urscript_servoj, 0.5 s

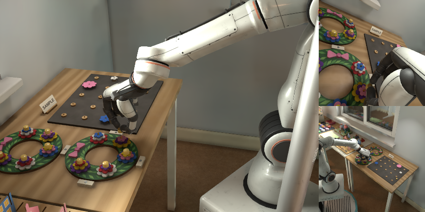R joints -39 -13 131 -49 44 53, 460 237 55, 0 0 -100, 100 1 0, 1, tips 24 49 155, 26 80 157, 9 64 89, -14 60 80, -31 60 72. Torso joints 271. Base. Camera -297 754 683, 64 -57 -52, -67 -74 -2
servoj([-0.6770, -0.2194, 2.2791, -0.8585, 0.7615, 0.9165])
rq_move(253)
set_thumb([0.024, 0.049, 0.155])
set_index([0.026, 0.080, 0.157])
set_middle([0.009, 0.064, 0.089])
set_ring([-0.014, 0.060, 0.080])
set_little([-0.031, 0.060, 0.072])
set_torso([0.271])
set_base([0.000, 0.000, 0.0000])

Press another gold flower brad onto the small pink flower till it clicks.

servoj([-0.6858, -0.2093, 2.3018, -0.8817, 0.7367, 0.9666])
rq_move(255)
set_thumb([0.025, 0.056, 0.152])
set_index([0.027, 0.072, 0.153])
set_base([0.000, 0.000, 0.0001])
